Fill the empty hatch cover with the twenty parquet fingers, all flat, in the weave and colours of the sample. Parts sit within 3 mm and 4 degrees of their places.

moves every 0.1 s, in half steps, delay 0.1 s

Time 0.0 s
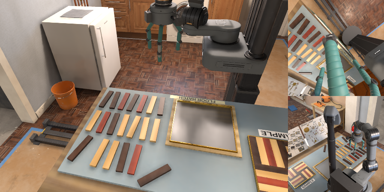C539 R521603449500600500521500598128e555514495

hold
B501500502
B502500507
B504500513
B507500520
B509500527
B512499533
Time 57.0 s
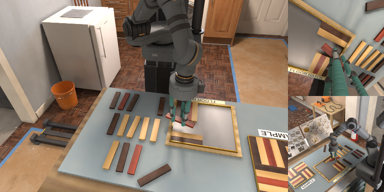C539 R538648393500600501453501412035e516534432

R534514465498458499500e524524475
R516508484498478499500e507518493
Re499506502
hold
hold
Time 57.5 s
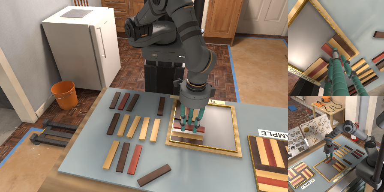C539 R544650386500600500477500403035e522539426

R500512500
R499522502
R498520499
R498512499
R493506495
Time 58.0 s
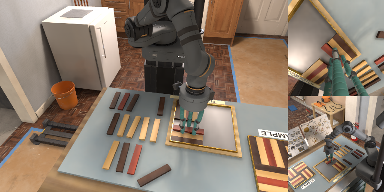C539 R544654386500600500477500403035e522541425

R487502494
hold
hold
R498500499499500502500
R498500499499500502511
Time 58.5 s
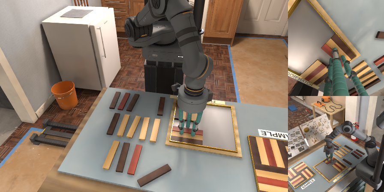C539 R543655386500600500477500403035e521542424

hold
R500500500
hold
R502498501
R497484501
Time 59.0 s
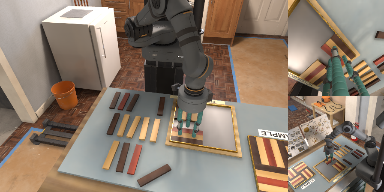C539 R543655385500600500477500403047e522542424

R489472498500502500500
R470472491500516500500
R447480485500532500500
R418486475500550500500
R395490469500562500500
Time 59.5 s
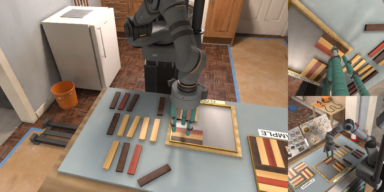C539 R535649383500600500461500408047e517538426

R385494467500566500500
R385498467500566500500
R387500466500566500500
R389502467499566502500
R386500468499566502500
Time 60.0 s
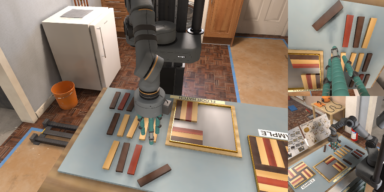C539 R506647374500600500417501444047e499540422

R386500468499564502500
R385502467499564502500
R392506467499564502500
R416510474499554502500e456536487
R446510483499540502500
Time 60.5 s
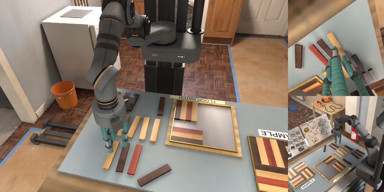C539 R473648364500600501400500509047e483547417

R476506493499522502500
hold
R501500498
hold
R498502499
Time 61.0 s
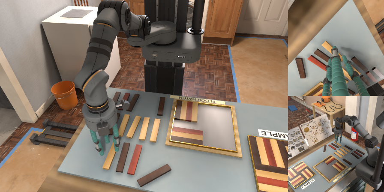C539 R468649363500600500403500523047e479551415

R499516497
R499530494
R499532494
R499524497
R500514500
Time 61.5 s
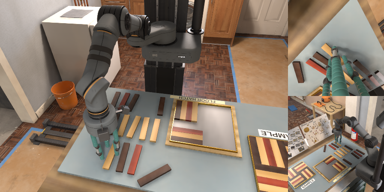C539 R467655362500600500403500523047e478555414

hold
hold
hold
R500500500499498502479
hold
R500500500500500500500
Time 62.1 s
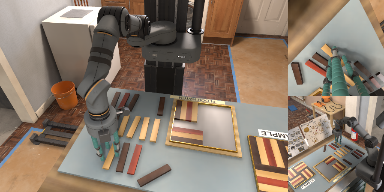C539 R468656362499600500402499522043e478555413

R500500500
hold
hold
hold
hold
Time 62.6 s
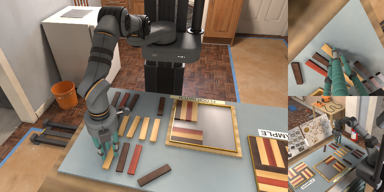C539 R468656362499600500402499522036e478555413

R503482502
R509466504500498500500
R531464512500484500500
R556472521500468500500
R585480532500452500500
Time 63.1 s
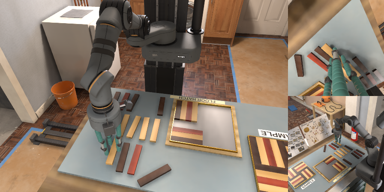C539 R472650364499600499401500513035e480551416

R608486540503440499500
R618492544503434499500
R620498544503432499500
R619500546503434499500e562484523
R619500546503434499500
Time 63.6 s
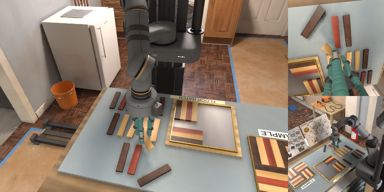C539 R503648375499600499410499455035e496540423

R616500546501434498500
R618502544501436498500
R619504543503436499500
R613506541503436499500
R587512533501446498500
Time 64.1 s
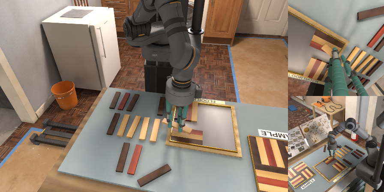C539 R535648388499600499454499411035e514536429

R556514521501460498500
R525508510501480498500
R506502502501494498500
hold
hold
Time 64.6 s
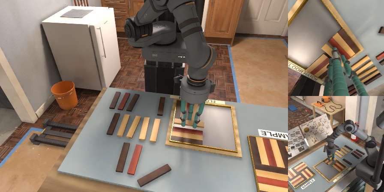C539 R546650392499600500478500402035e523537430

R501510498
R499522497
R499520497
R498512499
R493506495
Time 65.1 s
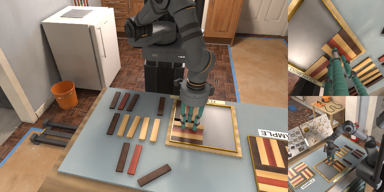C539 R546654392500600500478500402035e523539428

R487502494
hold
hold
R496502499
R498502499499500502511
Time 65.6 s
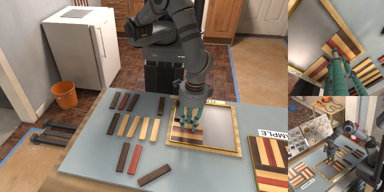C539 R545654391500600500478500403035e522539427

hold
R498502499500500500500
hold
hold
hold
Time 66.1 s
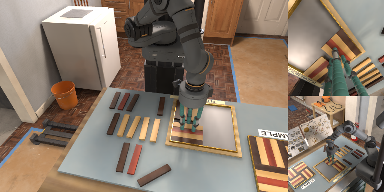C539 R545655391500600500478500403037e523539427

hold
R499500502
R499498502
R497484501
R492472502500502500500
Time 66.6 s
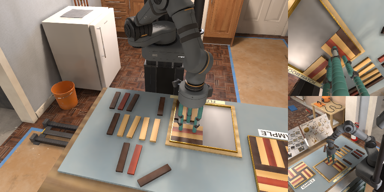C539 R544654391500600500477500403047e522539427

R471472504500516500500
R443480509500532500500
R412486512500548500500
R389490513500560500500
R381494515500562500500e424494526
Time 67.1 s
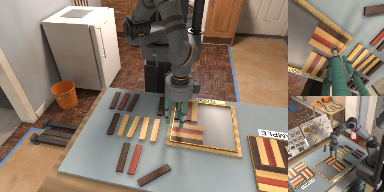C539 R529648393500600500450500413047e513534432

R379498517500562500500
R381500518500564500500
R381500515500564500500
R381500515502564501500
R379500517502564501500
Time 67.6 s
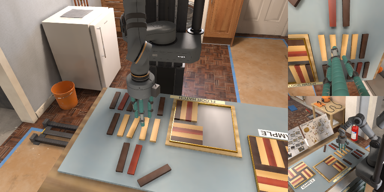C539 R495648397501600500409500458047e493532439

R381502515499562502500
R386506514499560502500
R412510512501552503500
R444510508501538503500
R474506502499520502500
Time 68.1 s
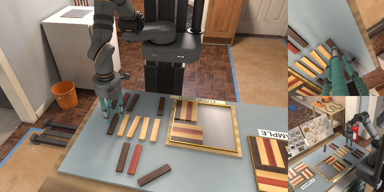C539 R466649401500600500401500512047e475534442

hold
hold
hold
R501500498500500500500
hold
R500508500
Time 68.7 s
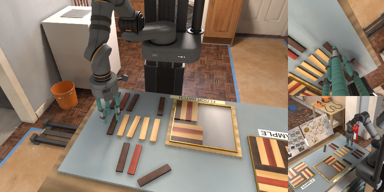C539 R465650401500600499402500517047e474534442

R499524502
R499532502
R500528500
R502518501
R500508500
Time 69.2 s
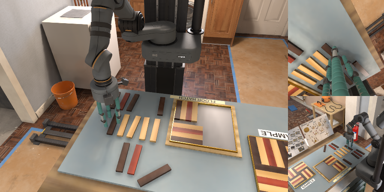C539 R464655401500600500402500517047e473537440

hold
hold
R500500500500500500479
hold
hold
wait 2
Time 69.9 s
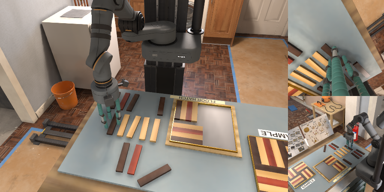C539 R464656401500600500402500517047e473538439

hold
hold
hold
hold
hold
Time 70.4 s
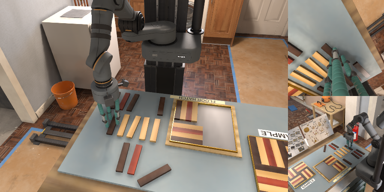C539 R465656401500600500402500517036e473538439

hold
hold
R503484499
R510466500500498500500
R532464500501484498500
R560470498502468497500
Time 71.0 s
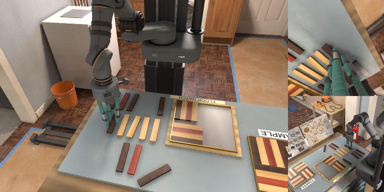C539 R465653401500600499401500517035e474535441

R591480492501454496500e545486505
R615486492502442494500e556494497
R624492493503436492500
R627498492503436492500
R625502491503436492500
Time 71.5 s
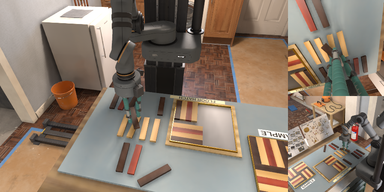C539 R491647400504600502404504471035e487532441

R625500491503436492500
R624500493505436493500
R625500494506436495500
R624504493506438495500
R618508491505440496500
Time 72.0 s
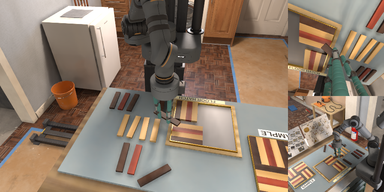C539 R526647398506599509440511421035e507534432

R589510494505448496500
R556512497502462497500
R524508500502480497500
R506502499
hold
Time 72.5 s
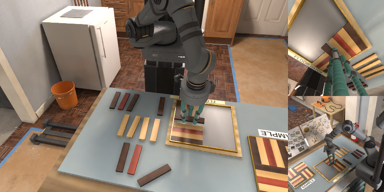C539 R547650397503599515477515404035e522539425

hold
R500510500
R498518499
R498518499
R498512499
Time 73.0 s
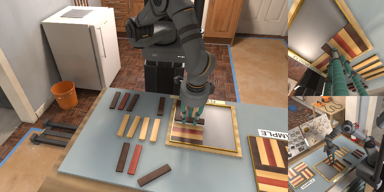C539 R547652397503599516478516404035e523540424

R497506498497500501500
R495502497
R492500497500500500500
R491500496
hold
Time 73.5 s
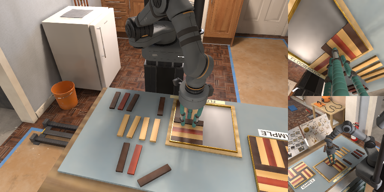C539 R546654397503599515478515404035e522541424

hold
R497502498491500503500
R496502499482500505500e499488533
R497502501481500506500
R497502501485500504500
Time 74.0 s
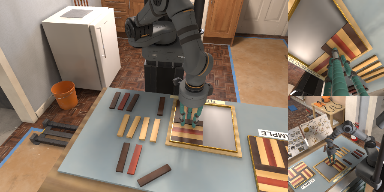C539 R546654397502600509477509403035e522540427

R497504501491500503500
R497504501493500503500
hold
hold
R498500499500500500511
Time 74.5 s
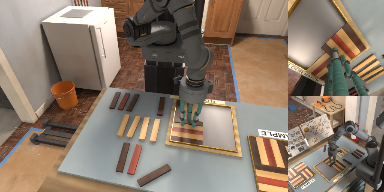C539 R546654397500600500477500403035e523538431

hold
hold
hold
R500498500500500500503
R498486499
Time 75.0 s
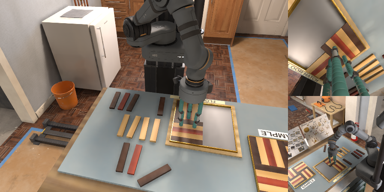C539 R546654397500600500477500403047e523538431

R498472496500502500500
R492472487500516500500
R484478477500530500500
R473486465500546500500
R467492456500556500500
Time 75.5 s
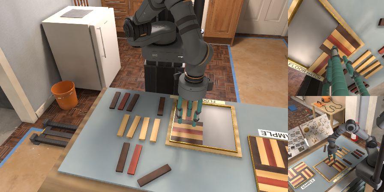C539 R544649394500600500466500406050e520536432

R465496452500560500500
R465498449500562500500
R465500449499562502500
R465502452499560502500
R465500452497560501500
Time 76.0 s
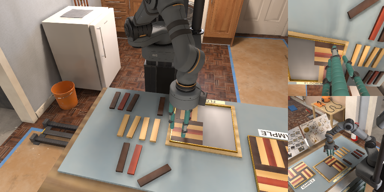C539 R534647381500600501420500440050e516539424

R464500451497562501500e481524475
R465500452498562499500
R464500451498560499500
R466500450499560502500
R466500450499560502500
